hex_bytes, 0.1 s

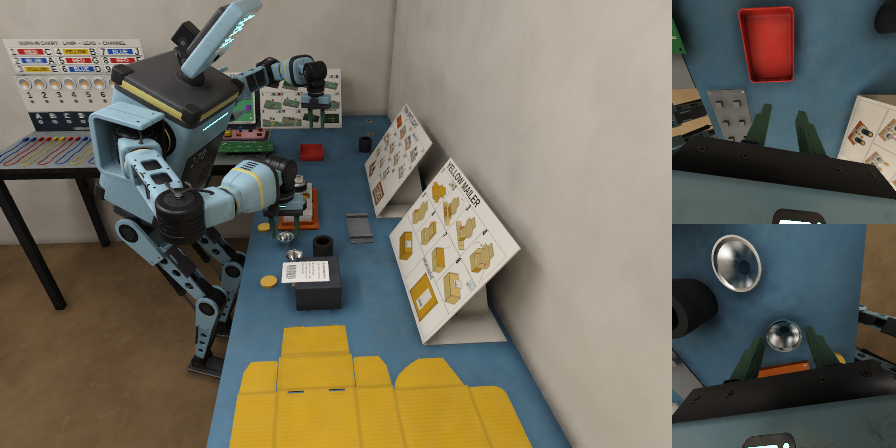R -145 659 954, 0 100 0, -100 0 -7, 58. L -73 533 1547, 2 100 0, 98 -1 -20, 35. Base. Camera 700, 0 55 84, 100 -1 0

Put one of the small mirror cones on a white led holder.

7FC7FD8288008008007ED800800800800800800AEF800800800
